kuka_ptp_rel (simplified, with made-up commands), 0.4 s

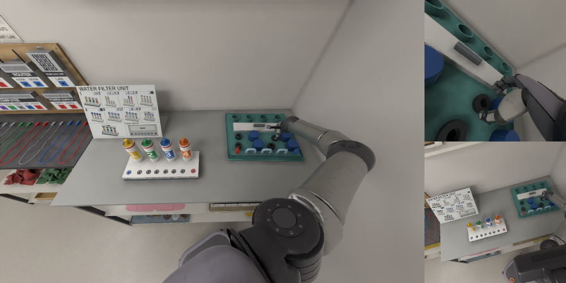R joints 60 89 88 66 -108 -31 48, 392 -645 52, 0 0 -100, 62 -78 0, 49, tips 12 9 104, 20 70 105, 5 70 106, -8 34 55. Torso joints 768. Base. Head -31 52. Camera 115 -42 675, 53 -32 -78, -51 -86 0

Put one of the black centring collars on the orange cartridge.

PTP_REL {A1 0.05, A2 0.03, A3 -0.10, A4 0.25, A5 -0.90, A6 -0.22, A7 0.67}
GRIP(48.8)
